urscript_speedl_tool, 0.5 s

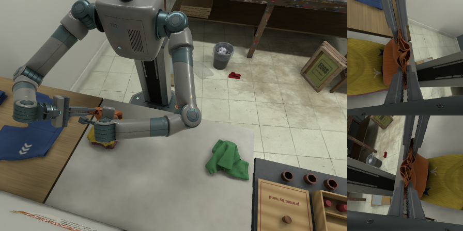R -408 733 479, 60 67 43, -20 65 -73, 7. L -327 739 461, -30 67 68, 20 -65 73, 8. Base. Camera 875, -2 85 52, 100 2 0

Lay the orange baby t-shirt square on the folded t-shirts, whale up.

speedl(in_tool([0.003, 0.059, -0.004, 0.08, 0.02, 0.05]), a=5) # right
rq_move(246) # right
speedl(in_tool([0.002, -0.060, -0.004, -0.08, 0.01, -0.05]), a=5) # left
rq_move(247) # left
set_base([0.000, 0.000, 0.000])
